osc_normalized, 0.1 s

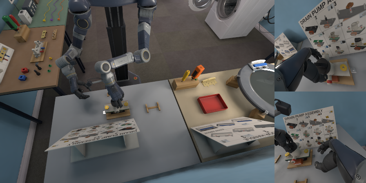R 487 -258 151, 27 68 -68, 93 -38 -1, 35, tips 14 22 124, 24 71 125, 6 72 125, -10 40 66, -21 39 59. L 583 -93 149, 0 -1 -100, -92 -40 0, 64, tips 15 -7 124, 24 -86 125, 6 -86 126, -10 -41 66, -22 -39 59. Base. Camera 940 -49 863, -49 13 -86, 21 98 3

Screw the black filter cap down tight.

[0.000, 0.000, 0.000, 0.000, 0.000, 0.000, 0.26, 0.000, 0.000, 0.000, 0.000, 0.000, 0.000, 0.000, 0.000, 0.000, 0.000, 0.000, 0.000, 0.000, 0.000, 0.000, 0.000, 0.000, 0.000, -0.003, 0.000, 0.253, -0.34, 0.000, 0.000, 0.000, 0.000, 0.000, 0.000, 0.000, 0.000, 0.000, 0.000, 0.000, 0.000, 0.000, 0.000, 0.000, 0.000, 0.000, 0.000]
